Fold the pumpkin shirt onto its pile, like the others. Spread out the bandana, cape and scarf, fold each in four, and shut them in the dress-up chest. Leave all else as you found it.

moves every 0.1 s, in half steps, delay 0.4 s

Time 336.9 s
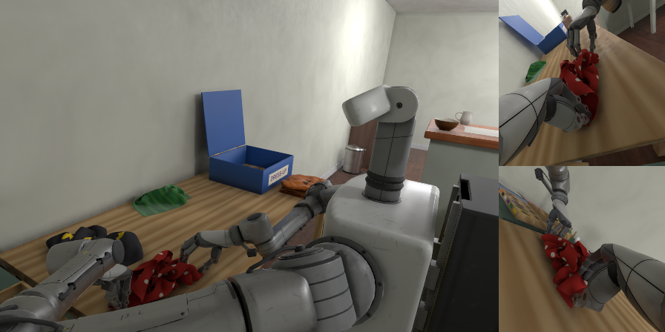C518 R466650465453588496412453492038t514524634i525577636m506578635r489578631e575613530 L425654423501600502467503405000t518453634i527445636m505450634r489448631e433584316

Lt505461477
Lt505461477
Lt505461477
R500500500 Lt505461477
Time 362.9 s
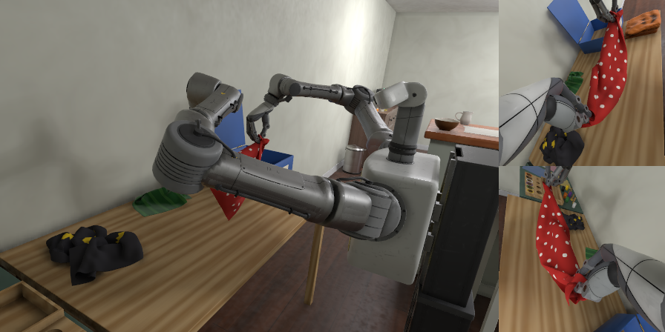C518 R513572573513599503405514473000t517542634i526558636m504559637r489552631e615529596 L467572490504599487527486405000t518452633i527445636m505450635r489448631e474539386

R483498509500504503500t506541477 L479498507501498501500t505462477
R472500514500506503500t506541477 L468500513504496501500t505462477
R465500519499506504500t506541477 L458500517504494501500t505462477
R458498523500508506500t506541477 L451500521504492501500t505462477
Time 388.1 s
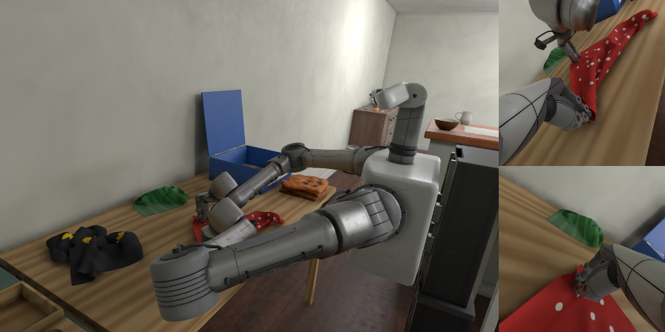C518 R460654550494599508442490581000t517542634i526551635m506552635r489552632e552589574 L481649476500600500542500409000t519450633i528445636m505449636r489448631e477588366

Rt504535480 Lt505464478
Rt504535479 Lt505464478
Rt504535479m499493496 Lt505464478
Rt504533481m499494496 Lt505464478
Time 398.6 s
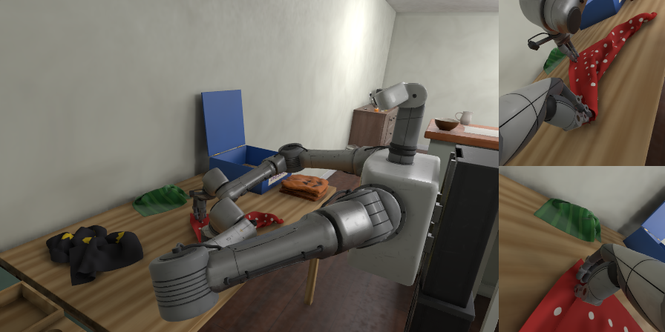C518 R458654552499600501456499590010t517542631i524566634m506570634r489568631e549588570 L481649476500600500542500409000t519450633i528445636m505449636r489448631e477588366

Ri501502501r500498500 L494508523500510503500t505464478
Rm500499501 L494508525501510501500t505464478
L496508521500510500500t505464478
L496506518500508500500t505464478
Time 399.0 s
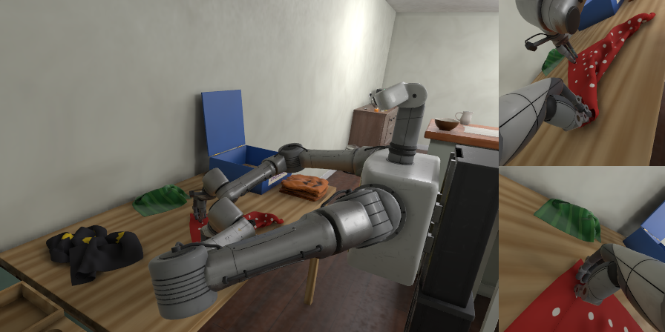C518 R458654552499600501456498590011t517541632i524566634m506569634r489566631e549588570 L481649479500600500540500408000t519450633i528445636m505449636r489448631e476588368

Rr500499500 L499504513t505464478
Lt505464478
Rt499497501 Lt505464478
Lt505464478
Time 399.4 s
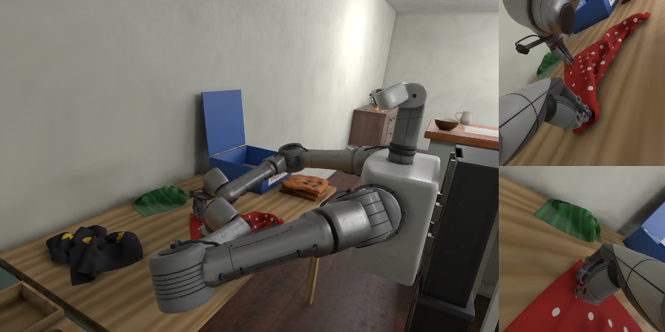C518 R458654552499600501456498590012t517539633i525567635m506568635r489564631e549588570 L479652483500600500533500406000t519450633i528445636m505449636r489448631e475589372

Lt505464478
Lt505464478
Lt505464478
Lt505464478
Lt505464478
Lt505464478
Lt505464478
Lt505464478
R504502499t499496501i500502501m500501500r500501500 Lt505464478
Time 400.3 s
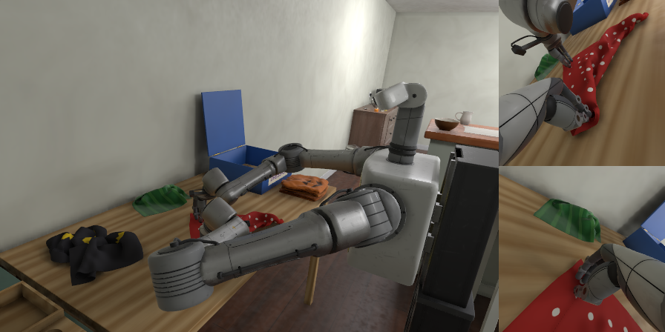C518 R458654552499600501456498590013t517539633i525567635m506568635r489563631e549588570 L479652485500600500532500405000t519450633i528445636m505449636r489448631e474590373

R504494499497500500500t498487501i500511501m500510501r500511501 Lt505464478
R503486500t496476501i500521501m500518501r500519501 Lt505464478
R503480500499500499500t496474500i500523500m500518500r500523500 Lt505464478
R504482499i500516499m500516499 Lt505464478
R504490499r500513499 Lt505464478
R503496500i500502500 Lt505464478
Lt505464478
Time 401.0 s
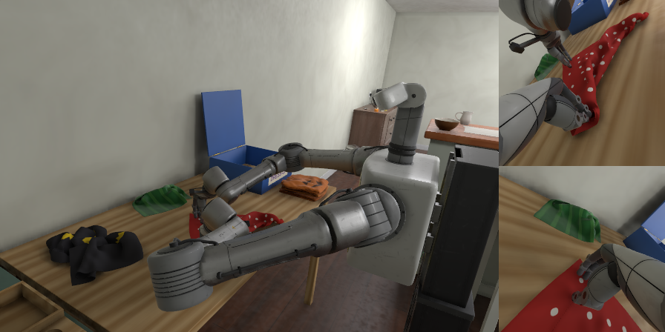C518 R458652552500600500456500590044t514521635i525583636m506581636r489577632e549588571 L478652485500600500532500405000t519450633i528445636m505449636r489448631e474590373

R503498500 Lt505464478
R504498499 Lt505464478
Lt505464478
Lt505464478
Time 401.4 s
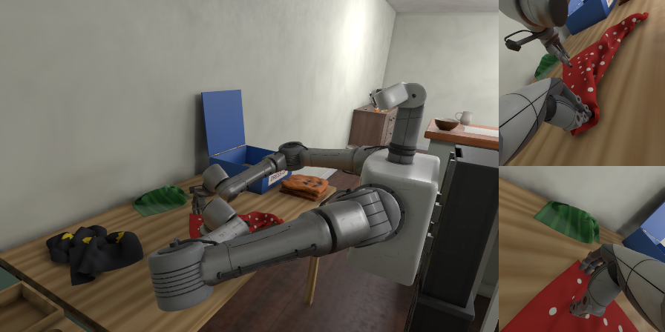C518 R459651552500600500456500590069t512509634i525594635m506593635r489594631e549586571 L479652485500600500532500405000t519450633i528445636m505449636r489448631e474590373

R503498500 Lt505464478
R504498499 Lt505464478
Lt505464478
Lt505464478
R504498499 Lt505464478
Lt505464478
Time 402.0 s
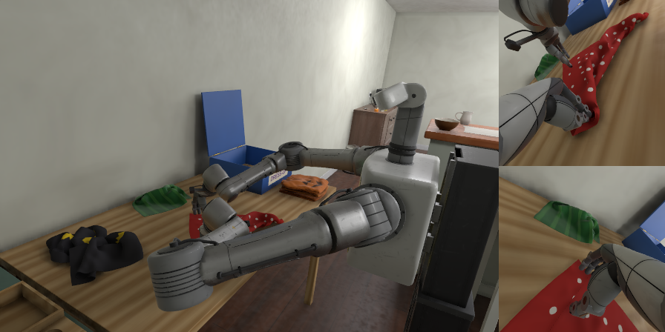C518 R459651552500600500456500590069t512508634i525594636m506593635r489594631e549586571 L479652485500600500532500405000t519450633i528445636m505449636r489448631e474590373

Lt505464478
R503498500 Lt505464478
Lt505464478
Lt505464478
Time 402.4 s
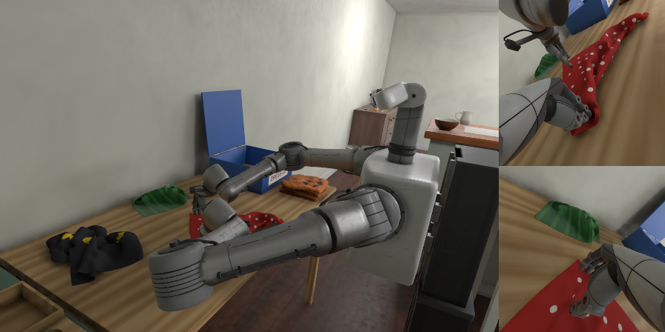C518 R459651551500600500456500590069t512508634i525593636m506593635r489594631e549586571 L479652485500600500532500405000t519450633i528445636m505449636r489448631e474590373

Lt505464478
Lt505464478
Lt505464478
R501498501500502500500 Lt505464478
R494498506499508501500 Lt505464478
R486498509499514501500 Lt505464478
R486500509500516500500 Lt505464478
R489500509500516500500 Lt505464478
R493500507500516500500 Lt505464478
R496502504500514500500 Lt505464478
R497506503500510500500 Lt505464478
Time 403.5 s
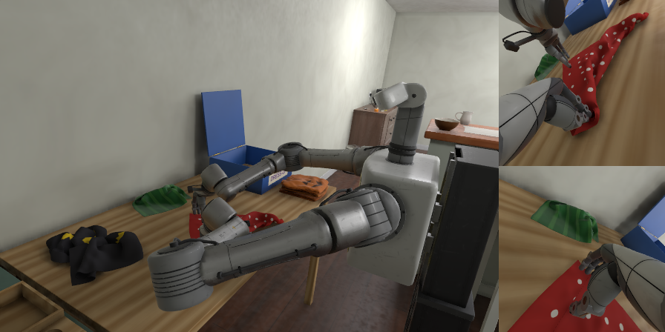C518 R457651552500600499461501592069t512508634i525593636m506593635r489594631e547587569 L479652485500600500532500405000t519450633i528445636m505449636r489448631e474590373

R500508500500506500500 Lt505464478
R503504503 Lt505464478
Lt505464478
Lt505464478
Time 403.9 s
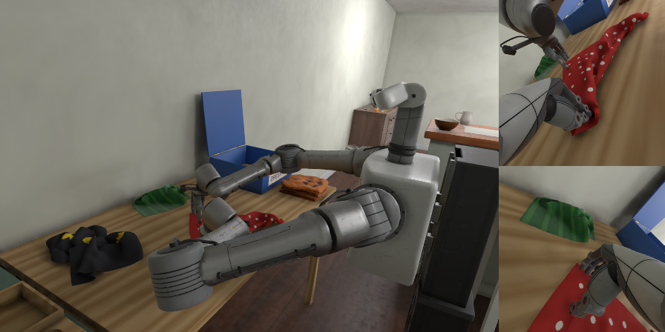C518 R455651553500600499471501596069t512508634i525593636m506593635r489594631e544588565 L479652485500600500532500405000t519450633i528445636m505449636r489448631e474590373

R503498500 Lt505464478
R503500500 Lt505464478
Lt505464478
R503500500 Lt505464478
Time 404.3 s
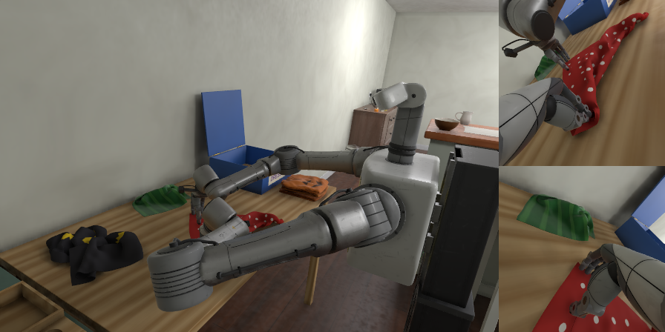C518 R455653554501600499474501597069t512508634i525593636m506593635r489594631e544589564 L479652485500600500532500405000t519450633i528445636m505449636r489448631e474590373

R503500500 Lt505464478
R503502500 Lt505464478
Lt505464478
Lt505464478
R503500500 Lt505464478
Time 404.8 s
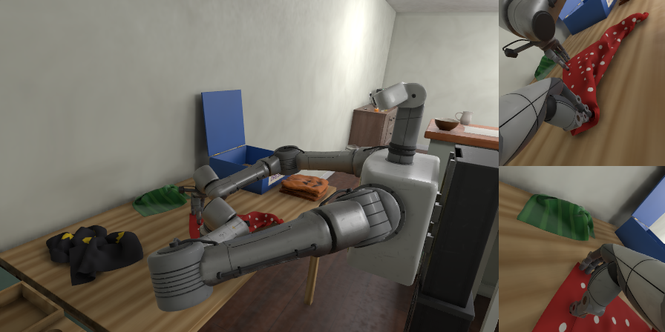C518 R455653553500600499474501597069t512508634i525593636m506593635r489594631e544589564 L479652485500600500532500405000t519450633i528445636m505449636r489448631e474590373

Lt505464478
Lt505464478
Lt505464478
Lt505464478
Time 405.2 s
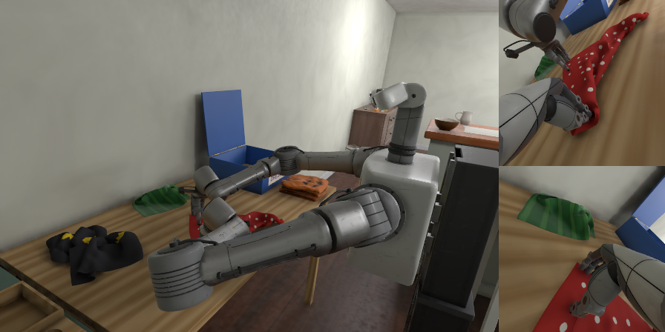C518 R455653553500600499474501597069t512508634i525593636m506593635r489594631e544589563 L479652485500600500532500405000t519450633i528445636m505449636r489448631e474590373

Lt505464478
Rt501503500i500498500m500497500r500497500 Lt505464478
R503498497t501507500i500494500m500494500r500494500 Lt505464478
R503500494t502510500i500491500m500491500r500491500 Lt505464478
R504500493t502511500i500490500m500489500r500490500 Lt505464478
R506500494t502510500i500489500m500489500r500489500 Lt505464478
R506500494t500501500i500498500m500499500r500495500 Lt505464478
R506500494t501513497i499491498m500497499r500495500 Lt505464478
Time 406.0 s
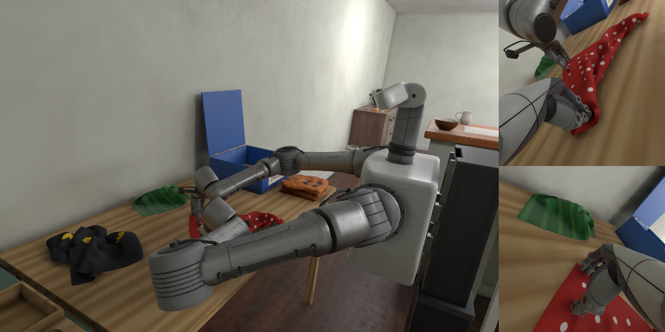C518 R455654553500600499474501597061t512513634i525590636m506589635r489590631e544590563 L479652485500600500532500405000t519450633i528445636m505449636r489448631e474590373

R504500493t500499500i500497500m500498500r500498500 Lt505464478
R504498493t500502500i500495500m500496500r500497500 Lt505464478
R504498493t500503500i500498500m500499500r500497500 Lt505464478
R504500493t502521495i499489498m500495499r500497500 Lt505464478
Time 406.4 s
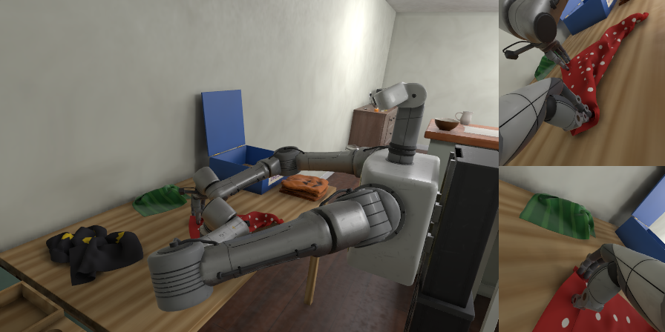C518 R455654552500600499474501597043t514522634i525581636m506580635r489579631e544590563 L479652485500600500532500405000t519450633i528445636m505449636r489448631e474590373

R503500494t500499500i500499500m500499500r499500500 Lt505464478
R504498496t499501500i500498500m500498500r500499500 Lt505464478
R504498496t498489503i501506501m500501501r500502500 Lt505464478
R504498496i501505501r500501500 Lt505464478
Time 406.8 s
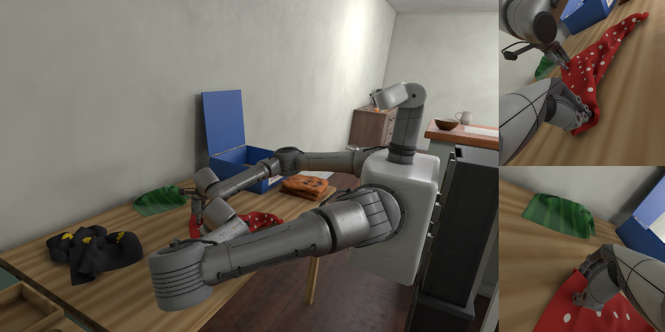C518 R456654550500600499474501597032t515528633i525575635m506577635r489575631e544590563 L479652485500600500532500405000t519450633i528445636m505449636r489448631e474590373

Rt499495501 Lt505464478
Lt505464478
R503500500 Lt505464478
Lt505464478
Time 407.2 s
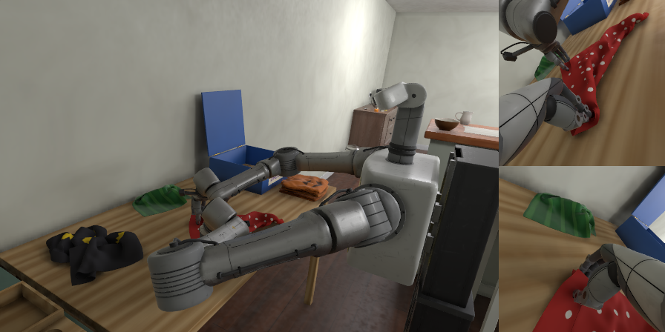C518 R456654549500600499474501597029t515529634i525574635m506575635r489575631e543590562 L479652485500600500532500405000t519450633i528445636m505449636r489448631e474590373

Rt501503500i500498500m500497500r500497500 Lt505464478
R503500503t501505500i500495500m500495500r500495500 Lt505464478
R501500504t501505500m500495500r500495500 Lt505464478
R501500507t501504500i500495500m500495500r500494500 Lt505464478
Rt501504500i500495500m500495500r500494500 Lt505464478
R501500504i500495500m500495500r500494500 Lt505464478
R501500504t501503500i500495500m500495500r500494500 Lt505464478
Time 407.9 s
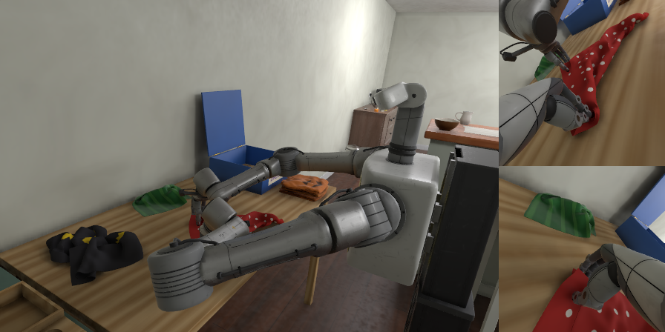C518 R456654549500600499474501597029t515528634i525574635m506573635r489573632e543590562 L479652485500600500532500405000t519450633i528445636m505449636r489448631e474590373

R501500504t501504500i500495500m500495500r500494500 Lt505464478
R501500504i500495500m500495500r500494500 Lt505464478
R501500504t501504500i500495500m500495500r500494500 Lt505464478
R501500504t501504500i500495500m500495500r500494500 Lt505464478
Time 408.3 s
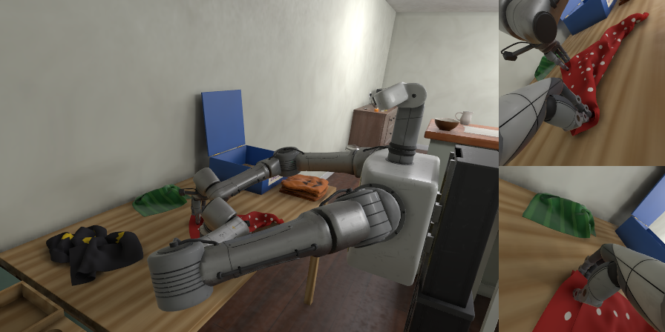C518 R456654550500600499474501597018t516533634i525568635m506567635r489566632e543590563 L479652485500600500532500405000t519450633i528445636m505449636r489448631e474590373

Rt501504500i500495500m500495500r500494500 Lt505464478
Rt501504500i500495500m500495500r500494499 Lt505464478
R503500500t501505500i500494500m500494500 Lt505464478
Rt501506500i499494499m500494500 Lt505464478
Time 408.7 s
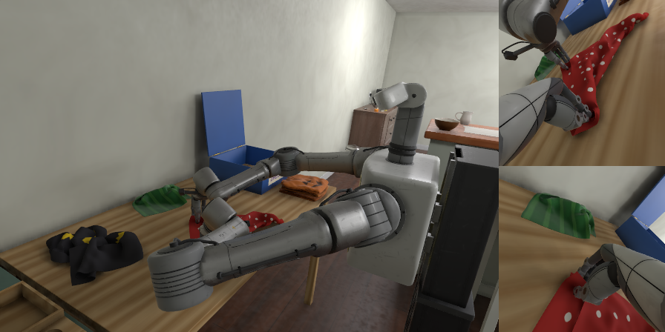C518 R455654551500600499474501597008t516537634i525561635m506561635r489559632e544590563 L479652485500600500532500405000t519450633i528445636m505449636r489448631e474590373

Rt501507498m500497498 Lt505464478
Rt503526490i496486494m499492495 Lt505464478
Rt505541480i494478489m499487492 Lt505464478
Rt507546475i493474487m499484492 Lt505464478
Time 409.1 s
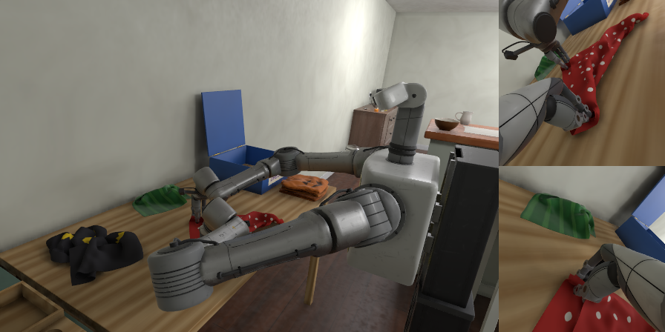C518 R455654551500600499474501597002t516538635i526557636m506556636r489552631e544590563 L479652485500600500532500405000t519450633i528445636m505449636r489448631e474590373

Rt506545475 Lt505464478
Rt506545475 Lt505464478
Rt506545475 Lt505464478
Rt506545475 Lt505464478
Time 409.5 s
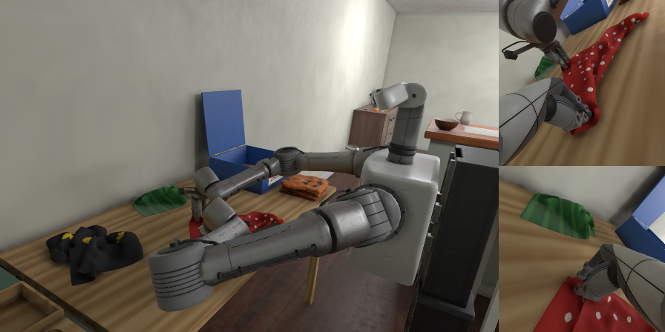C518 R455653551500600499474501597000t517540635i525555636m507556636r489551631e544590563 L479652485500600500532500405000t519450633i528445636m505449636r489448631e474590373

Rt506545475 Lt505464478
Rt506545475 Lt505464478
Rt506545475 Lt505464478
Rt506545475 Lt505464478
Rt506545475 Lt505464478
Rt506545475 Lt505464478
Rt506545475 Lt505464478
Rt506545475 Lt505464478
Rt506545475 Lt505464478
Rt506545475 Lt505464478
Rt506545475 Lt505464478
Rt506545475 Lt505464478
Rt506545475 Lt505464478
Rt506545475 Lt505464478
Rt506545475 Lt505464478
Rt506545475 Lt505464478
Rt506545475 Lt505464478
Rt506545475 Lt505464478
Rt506545475 Lt505464478
Rt506545475 Lt505464478
Rt506545475 Lt505464478
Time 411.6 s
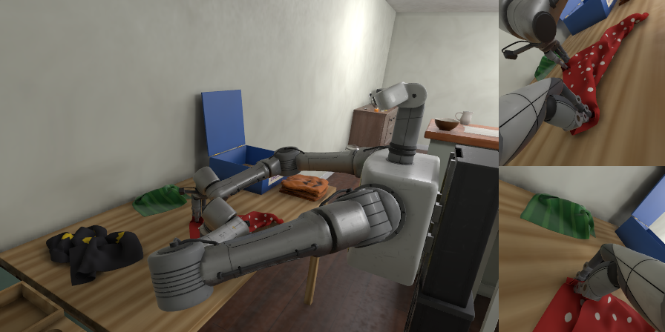C518 R455653551500600499474501597000t517541635i526554636m505552635r489551631e544590563 L479652485500600500532500405000t519450633i528445636m505449636r489448631e474590373

Rt506545475 Lt505464478
Rt506545475 Lt505464478
Rt506544475 Lt505464478
Rt506544475 Lt505464478
Rt506544475 Lt505464478
Rt506545475 Lt505464478
Rt506544475 Lt505464478
Rt506544475 Lt505464478
Rt506544475 Lt505464478
Rt506544475 Lt505464478
Rt506544475 Lt505464478
Rt506544475 Lt505464478
Rt506544475 Lt505464478
Rt506544475 Lt505464478
Rt506544475 Lt505464478
Rt506544475 Lt505464478
R503500500t506544475 Lt505464478
R503490500500498500500t506544475 L501488501500502500500t505464478
R506476500500496500500t506544475 L500474503t505464478
R507456501501494501500t506544475 L499456504500504500500t505464478
R510442504501492501500t506544475e507466518 L497446506500504500500t505464478
R510432507500490500500t506544475e511458523 L494436506500504500500t505464478
R511426508500488500500t506544475e513456524 L492432506500504500500t505464478
R513426510500486500500t506544475 L489428509500504500500t505464478
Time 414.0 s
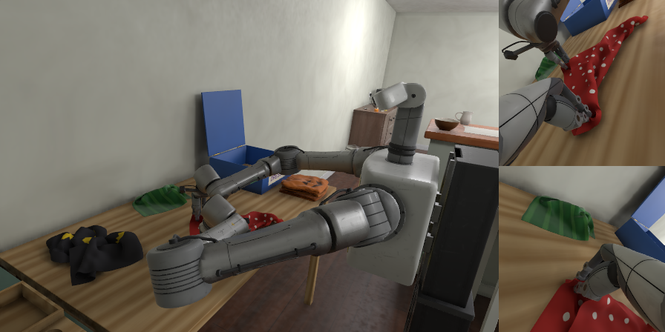C518 R456650551500600499472501596000t517541635i526554636m505552635r489551631e544589564 L478649485500600500531500405000t519450633i528445636m505448636r489448631e474588373

R514424514500484500500t506544475 L486426509t505464478
R518426518500482500500t506544476 L483426509t505464478
R520428520500480500500t506544476 L482428510t505464478
R521428521499482499500t506544475e527458530 L479428513499502501500t505464478e497448514
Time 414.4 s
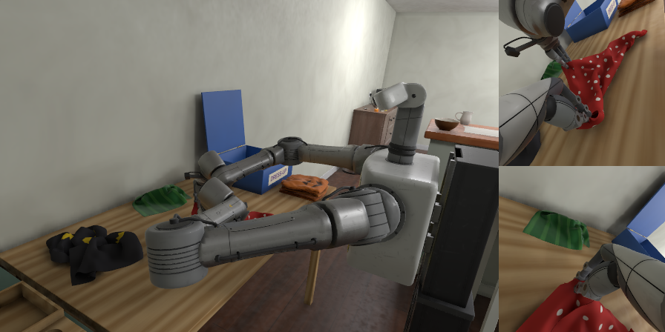C518 R457636553500600500465500594000t517542635i526555636m505552635r489551631e546581569 L476636486500600500528500404000t519450633i528445636m505448636r489448631e473578373

R521428524499482499500t506544475e527456530 L477426514t505464478e499446516
R521426524500482500500t506544475e528460525 L477426514t505464478
R523428523500482500500t506544475e530464524 L477426514t505464478
R523430520500482500500t506544476e531464522 L477428514500502500500t505464478
